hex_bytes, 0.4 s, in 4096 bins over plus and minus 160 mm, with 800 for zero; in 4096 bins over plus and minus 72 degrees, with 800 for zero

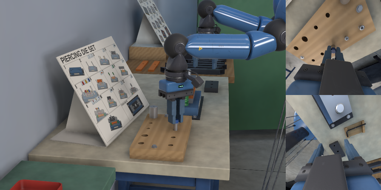R 249 382 1724, 0 100 0, -88 0 47, 70. L 97 443 1250, 0 100 -1, 87 0 49, 17. Base. Camera 513, 0 28 96, 100 1 0

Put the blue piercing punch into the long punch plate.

8008008008008008004178F386E58D805802845FEA800800800
